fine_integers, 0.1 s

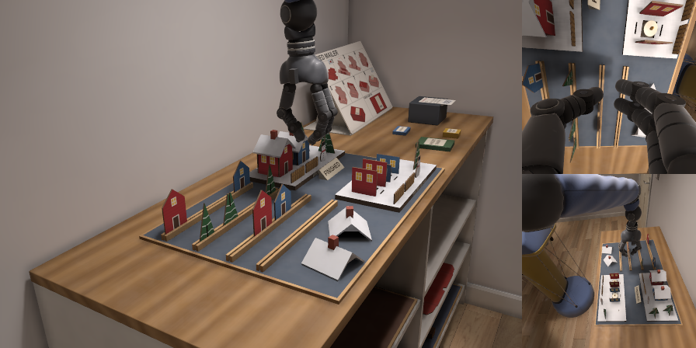R 749 -145 183, -7 -1 -100, -100 -5 7, 16, tips 0 -20 176, 15 19 178, -15 19 178. Base. Camera 197 791 513, 55 -75 -37, -81 -58 -4
74915,-14492,18314,22397,-21220,-717,1621,0,-1997,17609,1517,1856,17765,-1517,1893,17822,0,0,0

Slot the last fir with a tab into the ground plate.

77161,-9516,17967,22446,-21270,-687,1620,0,-2008,17608,1517,1827,17777,-1517,1905,17818,-2,-2,2
